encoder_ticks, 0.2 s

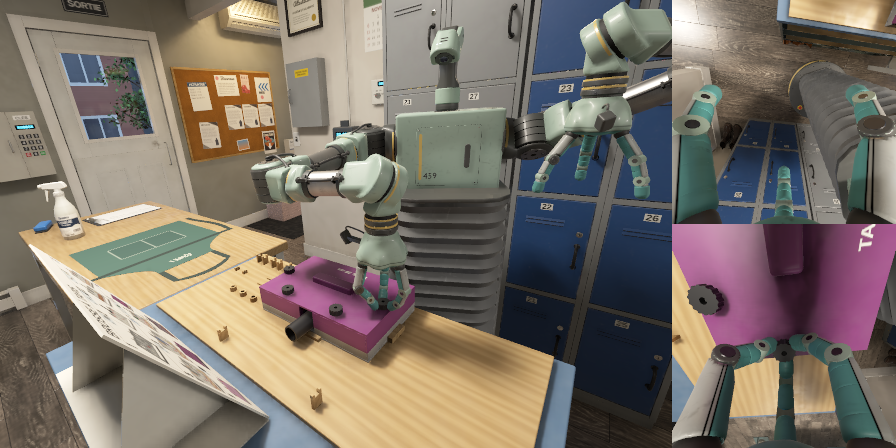R joints 83 33 -83 104 -133 116 93, 485 -136 92, 0 0 -100, -49 87 0, 18, tips 0 -17 146, 17 6 146, -13 11 146. L joints 127 52 -97 127 -97 115 -41, 344 225 287, 0 0 -100, 21 -98 0, 142, tips 0 82 147, 71 -41 147, -71 -41 147. Torso joints 370. Base. Camera 1006 -72 445, -91 -25 -34, -24 97 -7
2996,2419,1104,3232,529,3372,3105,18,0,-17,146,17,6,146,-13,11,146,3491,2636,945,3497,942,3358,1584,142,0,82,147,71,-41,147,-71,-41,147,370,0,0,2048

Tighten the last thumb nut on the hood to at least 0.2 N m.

2986,2418,1121,3233,514,3391,3200,4,0,4,135,-13,-3,128,7,-9,130,3491,2637,945,3497,942,3358,1584,142,0,82,147,71,-41,147,-71,-41,147,370,0,0,2048
